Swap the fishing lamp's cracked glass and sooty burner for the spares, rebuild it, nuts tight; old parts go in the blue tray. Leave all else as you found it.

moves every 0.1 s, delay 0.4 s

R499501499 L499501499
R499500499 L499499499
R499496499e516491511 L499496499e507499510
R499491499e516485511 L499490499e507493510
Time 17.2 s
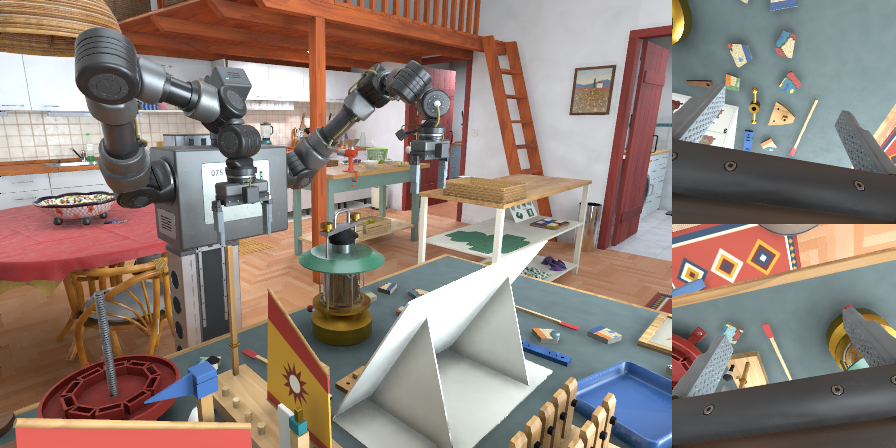C514 R448569483500600500574500567110e394482444 L562549523500600500574500567110e529477576

R499485498e516479510 L499485499e508487510
R499481498e516475511 L499480499e508483510
R499476498e515472511 L499476499e506480509
R499473499e514470512 L499472499e504478508
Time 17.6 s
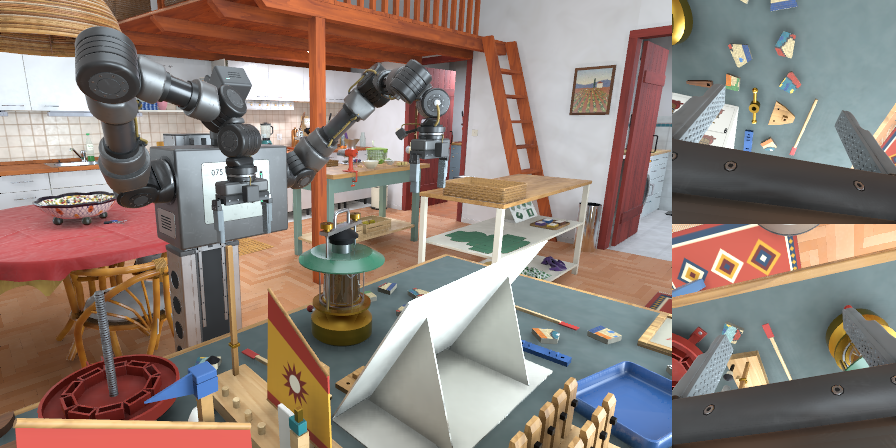C514 R448568483500600500574500567110e394481444 L562547523500600500574500567110e529477576

R499473499e514470512 L499473499e505479508
R499476499e516471512 L499476499e506480509
R499478498e517472512 L499478499e507481510
R499480498e518473511 L499479499e508481510
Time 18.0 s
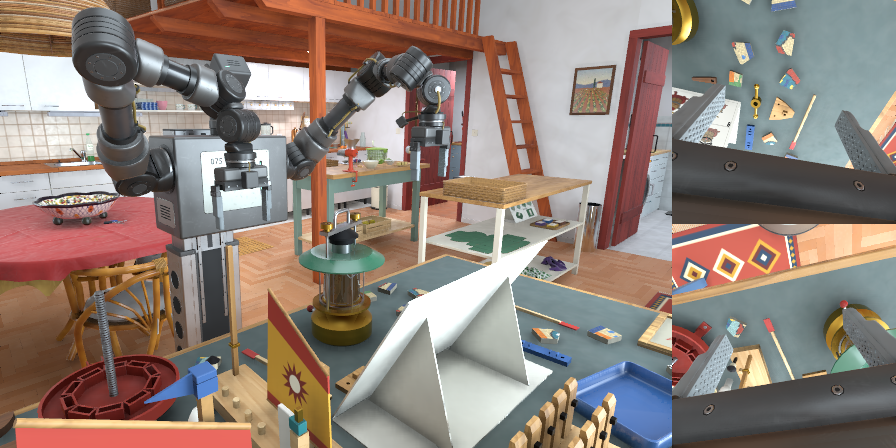C514 R448559483500600500574500567110e394474444 L562539523500600500574500567110e529469576

R499479498e517473511 L499478498e508481510
R499477498e517472511 L499477498e507480510
R499478498e518472512 L499478499e508481510
R499477499e518472512 L499477499e508480510
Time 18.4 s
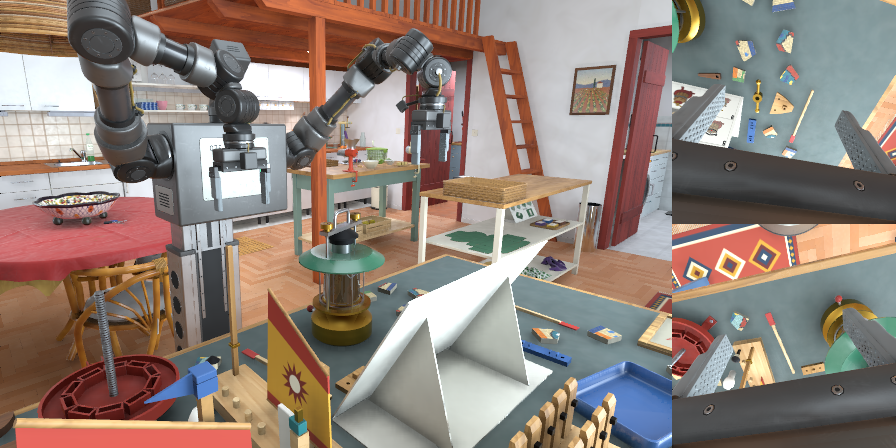C514 R447550483500600500574500567110e393464445 L562529523500600500574500567110e528460575

R499479499e518472512 L499478499e508481511
R500477499e518472512 L499477499e507480510
R499479498e518473512 L499479499e508481511
R499478498e518472512 L499478499e508481510
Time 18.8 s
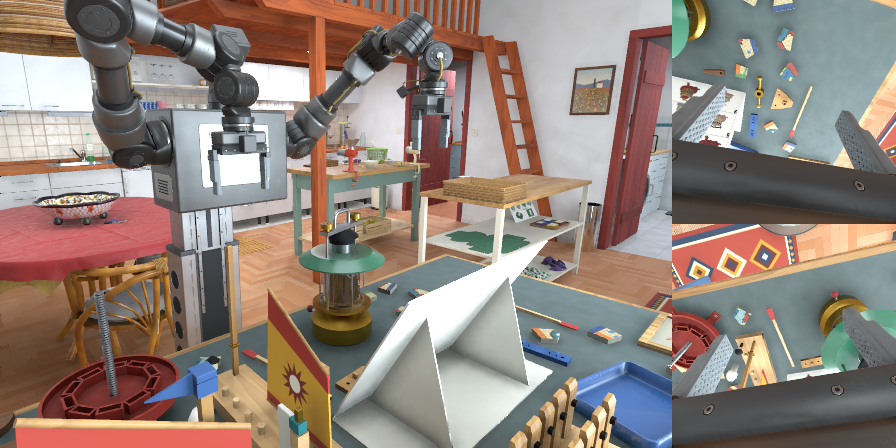C514 R447541483500600500574500567110e393455445 L562520523500600500574500567110e528451575

R499478498e518472512 L499478498e508481510
R499478498e518472512 L499477498e508480510
R499479498e519473512 L499479498e508481511
R499479498e519473512 L499478499e508481511
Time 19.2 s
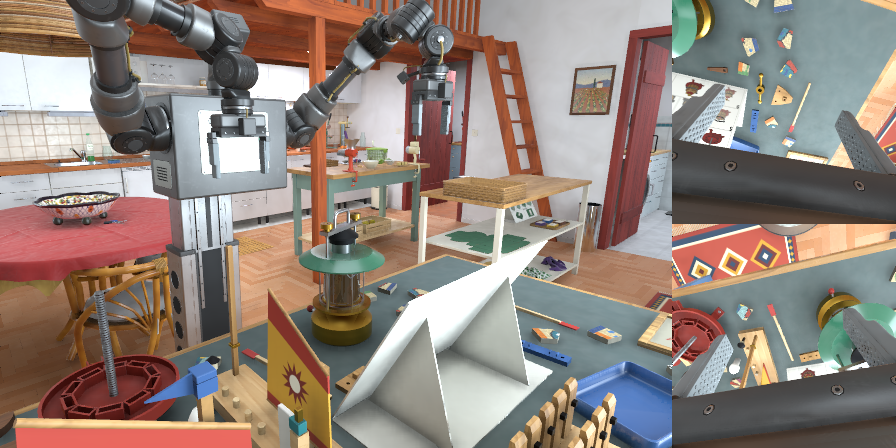C514 R448532483500600500574500567110e393447445 L562511523500600500574500567110e528442575

R499478498e519472512 L499478499e508481511
R499478499e519472512 L499477499e508480511
R499477499e519471512 L499477499e508480511
R499479498e520472512 L499479499e509481512
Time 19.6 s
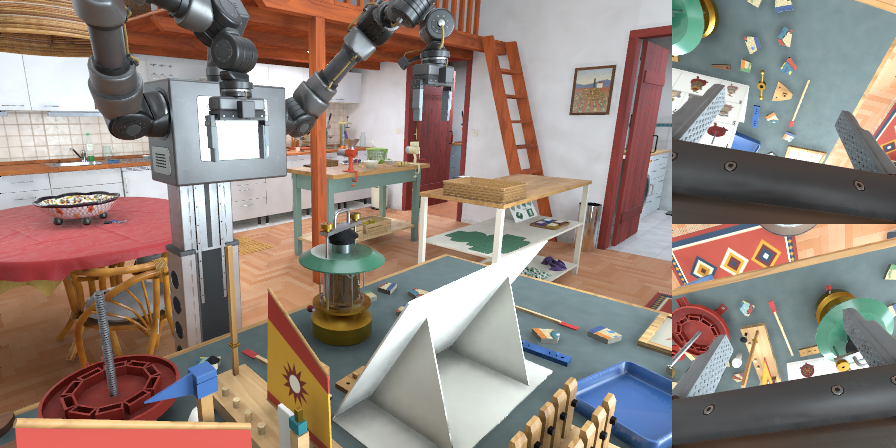C514 R447522483500600500574500567110e393435444 L562501523500600500574500567110e528431575

R499483498e521474511 L499483499e511483513
R499489498e522480511 L499489498e511488513
L499494498
L499499498
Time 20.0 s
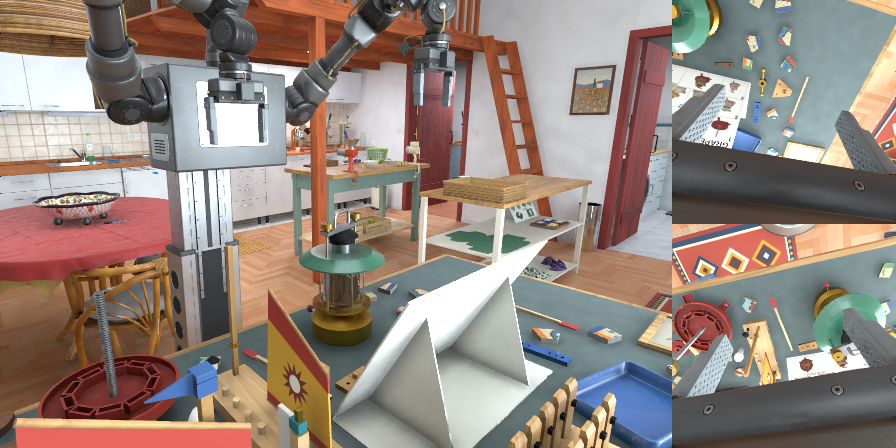C514 R447514483500600500574500567110e393429444 L562493523500600500574500567110e528424575

hold
hold
hold
R498495483497503498500 L511500493497501497500
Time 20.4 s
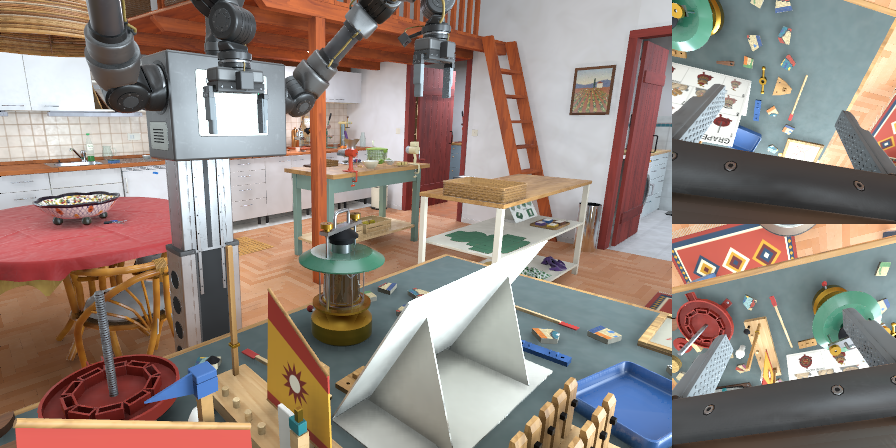C514 R448510483500600500574500567110e394423444 L562489523500600500574500567110e529418576

R498489467494506495500 L525500487493501494500
R497484450491509493500 L539500481490501491500
R497481441490511492500 L545500478489502489500
R496480437489512492500e486482513 L548499476488503488500
R496479437488512492500e488479518 L548499476487502488500e526525514
